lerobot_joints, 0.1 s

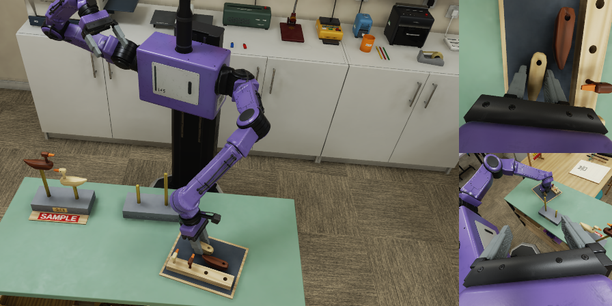R joints 149 78 92 124 116 88 -25, 311 -153 1283, 34 73 -59, 90 -44 -2, 94. L joints 102 30 48 70 71 84 96, 614 314 805, 5 34 -94, 99 -13 0, 35. Torso joints 695. Base. Camera 1422 572 2015, -72 -18 -67, -32 94 9
{"right_j1.pos": 148.6, "right_j2.pos": 78.4, "right_j3.pos": 91.7, "right_j4.pos": 124.3, "right_j5.pos": 115.9, "right_j6.pos": 87.7, "right_j7.pos": -24.6, "right_grip.pos": 100, "left_j1.pos": 102.4, "left_j2.pos": 29.7, "left_j3.pos": 48.3, "left_j4.pos": 70.0, "left_j5.pos": 71.1, "left_j6.pos": 83.9, "left_j7.pos": 96.0, "left_grip.pos": 37, "t1.pos": 695.3, "forward.pos": 0.0, "left.pos": 0.0, "turn_left.pos": 0.0}

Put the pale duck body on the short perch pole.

{"right_j1.pos": 148.6, "right_j2.pos": 78.4, "right_j3.pos": 91.7, "right_j4.pos": 124.3, "right_j5.pos": 115.9, "right_j6.pos": 87.7, "right_j7.pos": -24.6, "right_grip.pos": 100, "left_j1.pos": 102.5, "left_j2.pos": 29.6, "left_j3.pos": 48.2, "left_j4.pos": 70.3, "left_j5.pos": 70.7, "left_j6.pos": 83.9, "left_j7.pos": 96.5, "left_grip.pos": 0, "t1.pos": 695.3, "forward.pos": 0.1, "left.pos": 0.0, "turn_left.pos": 0.0}
